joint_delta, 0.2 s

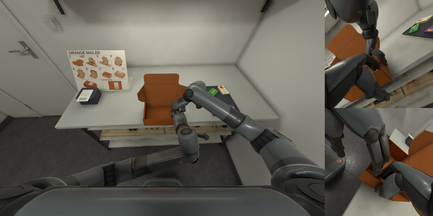R joints 35 41 -42 98 73 -75 -44, 530 -108 860, 0 -16 -99, 0 99 -16, 4, tips 17 39 122, 25 60 124, 6 61 124, -14 61 121. L joints 18 5 -70 101 -35 -91 79, 439 -99 892, 29 2 -96, -95 -11 -29, 80, tips 16 0 124, 28 -99 124, 6 -93 125, -17 -93 121. Torso joints 697. Base. Head 0 52. Camera 121 1 1445, 62 0 -79, 0 -100 0

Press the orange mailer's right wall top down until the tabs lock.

R500500499501500498502496t504523489i499487495m500491496r500497499 L504487519504532480467483t500500500i499515503m500500500r500500500 B500500500 E500500
